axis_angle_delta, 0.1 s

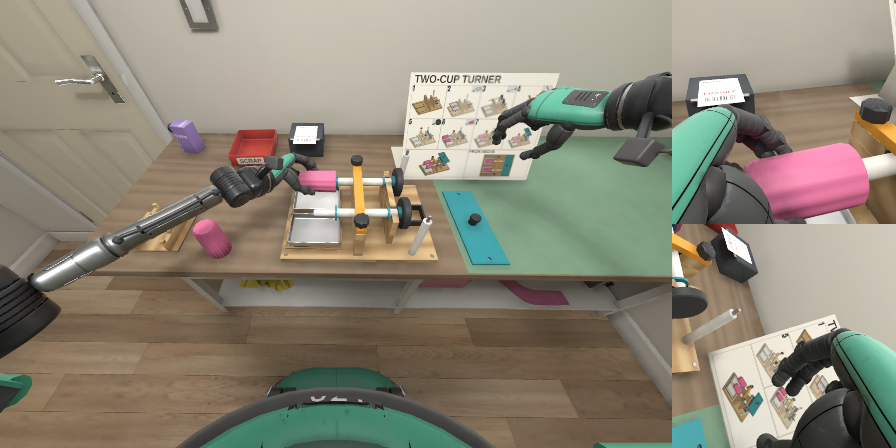R 521 -349 244, 41 -7 -91, 68 69 25, 41, tips 15 19 124, 24 75 126, 6 75 126, -10 40 66, -22 39 60. L 585 65 97, 20 -67 -72, -96 -1 -26, 48, tips 9 -16 124, 22 -79 125, 5 -78 125, -10 -43 56, -22 -42 50. Base. Head 0 46. Camera 123 4 494, 62 0 -78, 0 -100 0

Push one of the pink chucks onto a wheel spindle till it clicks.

right position: 0.0 -0.3 -0.1; rotation: 1.00 0.08 -0.01 0.2; gripper: 4.1; thumb: 0.0 0.0 0.0; index: 0.0 -0.1 -0.1; middle: 0.0 0.0 0.0; little: 0.0 0.0 0.0
left position: -0.2 -0.8 -0.1; rotation: -0.31 -0.11 -0.95 1.2; gripper: 3.3; thumb: 0.8 -3.6 -1.0; index: 0.0 1.8 -0.3; middle: 0.1 1.9 -0.5; ring: 0.0 0.1 0.0; little: 0.0 0.0 0.0
base: 0.0 0.0 -0.1
